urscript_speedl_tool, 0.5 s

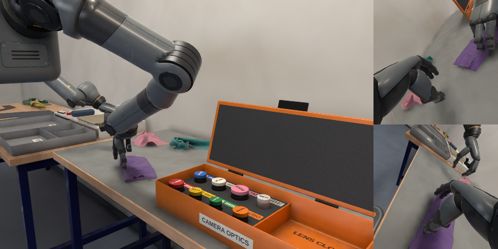R -239 354 1031, -1 100 2, -39 -2 92, 88, tips 17 -6 124, 28 99 125, 6 99 124, -13 41 67. L -297 303 1264, 18 98 0, -98 18 5, 50, tips 17 -14 124, 27 -80 124, 6 -80 125, -13 -40 67. Camera 397, 0 21 98, 100 0 0

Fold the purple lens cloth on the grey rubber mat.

speedl(in_tool([0.002, 0.000, 0.041, 0.00, 0.00, 0.00]), a=5) # right
rq_move(21) # right
set_thumb([0.000, 0.000, 0.000]) # right
set_index([0.000, 0.000, 0.000]) # right
set_middle([0.000, 0.000, 0.000]) # right
set_ring([0.000, 0.000, 0.000]) # right
speedl(in_tool([0.000, 0.000, 0.000, 0.00, 0.00, 0.00]), a=5) # left
rq_move(121) # left
set_thumb([0.000, 0.000, 0.000]) # left
set_index([0.000, 0.000, 0.000]) # left
set_middle([0.000, 0.000, 0.000]) # left
set_ring([0.000, 0.000, 0.000]) # left
